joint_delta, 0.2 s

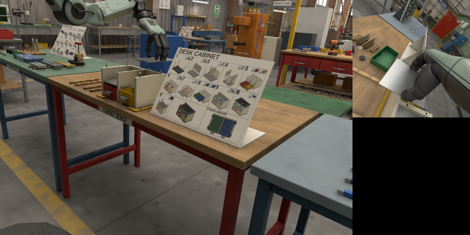R joints -15 34 72 -40 -108 86, 693 28 1072, 1 -2 -100, 11 -99 3, 82, tips 18 5 148, 27 104 150, 5 108 150, -16 100 145. Torso joints 836. Base. Camera -3 -1021 1233, 59 73 -34, 79 -60 6

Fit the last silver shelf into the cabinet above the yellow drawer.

R502502496501501499485t502529498i500483499m500491499r500500500 B465500514
